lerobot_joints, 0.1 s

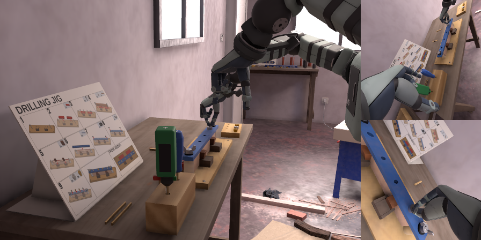R joints 114 46 63 103 50 11 -49, 561 -200 106, -1 -1 -100, 97 25 -1, 0, tips 12 32 104, 14 43 105, 6 37 62, -8 34 55. L joints 160 74 58 115 77 -24 -74, 415 318 285, 1 0 -100, -86 51 -1, 48, tips 13 2 105, 12 -80 106, 5 -36 62, -9 -34 55. Torso joints 716. Base. Camera 303 1098 432, 27 -94 -23, -96 -27 0
{"right_j1.pos": 113.7, "right_j2.pos": 46.2, "right_j3.pos": 63.3, "right_j4.pos": 103.3, "right_j5.pos": 49.9, "right_j6.pos": 11.1, "right_j7.pos": -49.2, "right_grip.pos": 0, "right_thumb_x.pos": 12.5, "right_thumb_y.pos": 31.7, "right_thumb_z.pos": 104.4, "right_index_x.pos": 14.1, "right_index_y.pos": 42.6, "right_index_z.pos": 105.0, "right_middle_x.pos": 5.6, "right_middle_y.pos": 37.1, "right_middle_z.pos": 62.2, "right_ring_x.pos": -8.5, "right_ring_y.pos": 33.5, "right_ring_z.pos": 55.2, "left_j1.pos": 160.3, "left_j2.pos": 74.3, "left_j3.pos": 57.8, "left_j4.pos": 114.7, "left_j5.pos": 77.4, "left_j6.pos": -23.9, "left_j7.pos": -73.9, "left_grip.pos": 59, "left_thumb_x.pos": 12.7, "left_thumb_y.pos": 2.1, "left_thumb_z.pos": 104.5, "left_index_x.pos": 12.5, "left_index_y.pos": -80.4, "left_index_z.pos": 105.6, "left_middle_x.pos": 5.5, "left_middle_y.pos": -36.4, "left_middle_z.pos": 62.2, "left_ring_x.pos": -8.5, "left_ring_y.pos": -33.9, "left_ring_z.pos": 55.3, "t1.pos": 716.4, "forward.pos": 0.0, "left.pos": 0.0, "turn_left.pos": 0.0}

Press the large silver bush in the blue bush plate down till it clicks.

{"right_j1.pos": 112.9, "right_j2.pos": 46.1, "right_j3.pos": 62.9, "right_j4.pos": 103.3, "right_j5.pos": 49.1, "right_j6.pos": 11.7, "right_j7.pos": -49.5, "right_grip.pos": 0, "right_thumb_x.pos": 12.5, "right_thumb_y.pos": 36.2, "right_thumb_z.pos": 104.4, "right_index_x.pos": 13.9, "right_index_y.pos": 41.9, "right_index_z.pos": 104.9, "right_middle_x.pos": 5.6, "right_middle_y.pos": 37.2, "right_middle_z.pos": 61.7, "right_ring_x.pos": -8.5, "right_ring_y.pos": 33.4, "right_ring_z.pos": 55.2, "left_j1.pos": 160.2, "left_j2.pos": 74.2, "left_j3.pos": 57.7, "left_j4.pos": 114.6, "left_j5.pos": 77.3, "left_j6.pos": -23.9, "left_j7.pos": -73.9, "left_grip.pos": 59, "left_thumb_x.pos": 12.6, "left_thumb_y.pos": 1.5, "left_thumb_z.pos": 104.3, "left_index_x.pos": 12.4, "left_index_y.pos": -79.8, "left_index_z.pos": 105.4, "left_middle_x.pos": 5.5, "left_middle_y.pos": -36.4, "left_middle_z.pos": 62.2, "left_ring_x.pos": -8.5, "left_ring_y.pos": -33.9, "left_ring_z.pos": 55.4, "t1.pos": 716.3, "forward.pos": 0.0, "left.pos": 0.0, "turn_left.pos": 0.0}
